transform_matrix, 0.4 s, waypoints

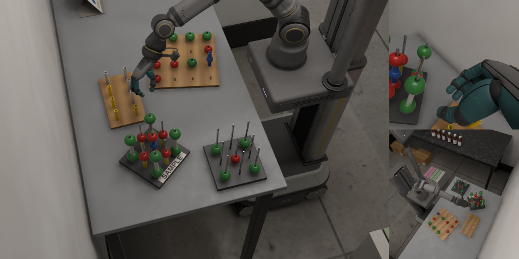R 595 108 193, -9 28 -96, 97 26 -1, 22, tips 13 22 105, 18 57 105, 3 56 105. Base. Camera 718 1082 1484, -15 -52 -84, -96 27 1
matrix: -0.242 0.966 -0.087 0.595 0.924 0.257 0.284 0.108 0.296 -0.011 -0.955 0.193; gripper: 0.022; thumb: 0.013 0.022 0.105; index: 0.018 0.057 0.105; middle: 0.003 0.056 0.105
base: 0.000 0.000 0.000

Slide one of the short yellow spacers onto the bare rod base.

matrix: -0.275 0.942 -0.194 0.643 0.774 0.336 0.536 0.032 0.570 -0.003 -0.821 0.113
